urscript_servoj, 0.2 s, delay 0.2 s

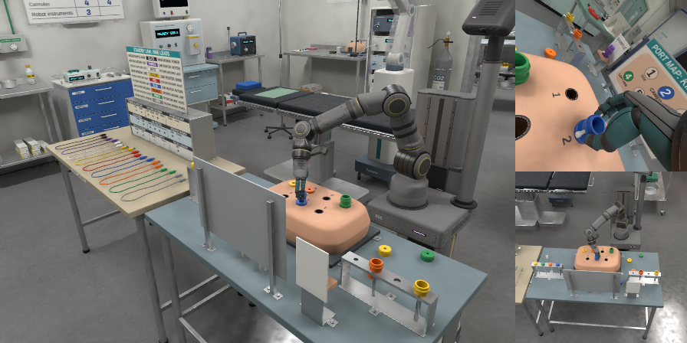R joints 10 18 -37 102 54 65 -102, 434 -199 157, 1 0 -100, 85 52 1, 31, tips 13 17 104, 20 60 105, 5 60 105. Torso joints 471. Base. Camera 1308 581 757, -60 -69 -40, -74 67 -4
servoj([0.1828, 0.3175, -0.6476, 1.7832, 0.9388, 1.1356, -1.7768])
rq_move(159)
set_thumb([0.013, 0.017, 0.104])
set_index([0.020, 0.060, 0.105])
set_middle([0.005, 0.060, 0.105])
set_torso([0.471])
set_base([0.000, 0.000, 0.0000])

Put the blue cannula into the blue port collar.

servoj([0.1935, 0.3363, -0.6372, 1.7981, 0.9591, 1.1216, -1.8120])
rq_move(205)
set_thumb([0.014, 0.031, 0.102])
set_index([0.019, 0.051, 0.103])
set_middle([0.005, 0.053, 0.103])
